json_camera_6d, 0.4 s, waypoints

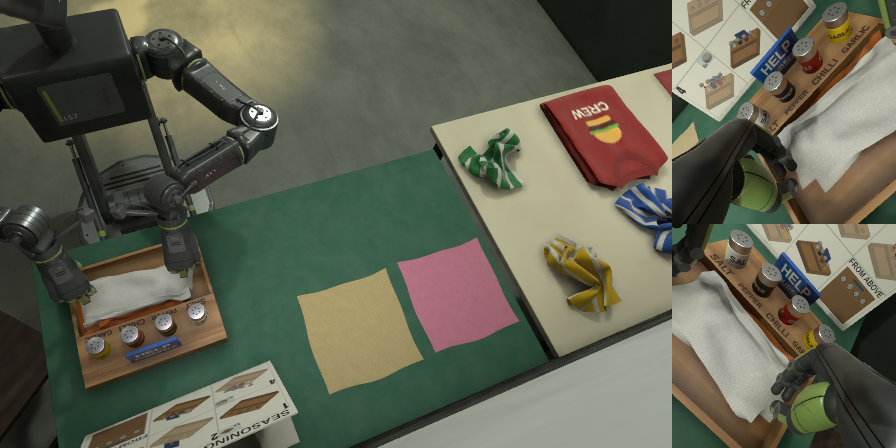R -573 140 1127, -22 28 93, 51 85 -13, 4, tips 15 38 124, 23 57 125, 6 57 125, -10 40 66, -22 39 59. L -370 87 1178, -12 25 96, -18 -96 23, 6, tips 15 -35 124, 23 -56 125, 6 -57 125, -10 -40 66, -21 -39 59. Base. Camera 1216, 11 -44 -89
{"right": {"position": [-0.573, 0.140, 1.127], "rotation": [0.828, -0.451, 0.332, 0.514, 0.847, -0.131], "gripper": 0.004, "thumb": [0.015, 0.038, 0.124], "index": [0.023, 0.057, 0.125], "middle": [0.006, 0.057, 0.125], "ring": [-0.010, 0.040, 0.066], "little": [-0.022, 0.039, 0.059]}, "left": {"position": [-0.370, 0.087, 1.178], "rotation": [-0.976, 0.147, -0.160, -0.181, -0.957, 0.227], "gripper": 0.006, "thumb": [0.015, -0.035, 0.124], "index": [0.023, -0.056, 0.125], "middle": [0.006, -0.057, 0.125], "ring": [-0.010, -0.040, 0.066], "little": [-0.021, -0.039, 0.059]}, "base": [0.000, 0.000, 0.000]}

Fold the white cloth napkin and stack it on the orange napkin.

{"right": {"position": [-0.583, 0.128, 1.162], "rotation": [0.822, -0.457, 0.340, 0.456, 0.886, 0.087], "gripper": 0.005, "thumb": [0.015, 0.037, 0.125], "index": [0.024, 0.057, 0.126], "middle": [0.006, 0.057, 0.126], "ring": [-0.009, 0.040, 0.066], "little": [-0.021, 0.039, 0.059]}, "left": {"position": [-0.364, 0.087, 1.208], "rotation": [-0.982, 0.159, -0.105, -0.160, -0.987, 0.002], "gripper": 0.005, "thumb": [0.015, -0.036, 0.124], "index": [0.024, -0.057, 0.125], "middle": [0.006, -0.057, 0.125], "ring": [-0.010, -0.040, 0.067], "little": [-0.021, -0.039, 0.059]}, "base": [0.000, 0.000, 0.000]}
